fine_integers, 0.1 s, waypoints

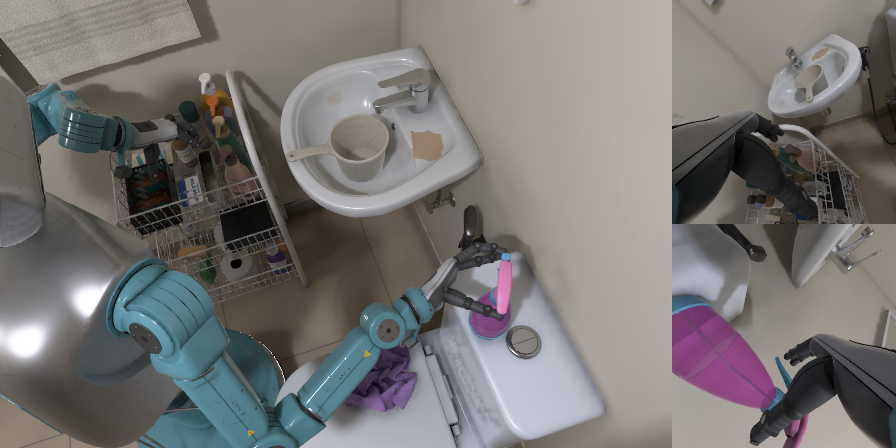R 415 -629 487, 33 -95 0, 95 33 0, 96, tips 15 -12 123, 21 106 124, 4 106 125. L 375 55 529, 0 0 -100, -97 26 0, 96, tips 15 12 123, 21 -106 124, 4 -106 125. Camera 9 -618 1396, 38 30 -88, 46 -88 -10
41455,-62861,48745,9616,13442,-9593,9600,1505,-1201,12308,2120,10564,12425,405,10633,12533,37525,5458,52935,19088,-24945,-22,9600,1519,1198,12310,2119,-10568,12423,409,-10622,12529

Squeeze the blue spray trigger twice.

42023,-64372,48745,9623,13463,-9588,9600,1500,-1198,12309,2123,10560,12426,403,10630,12534,37454,5530,52918,19287,-24881,-6,9600,1519,1198,12310,2119,-10568,12423,409,-10622,12529
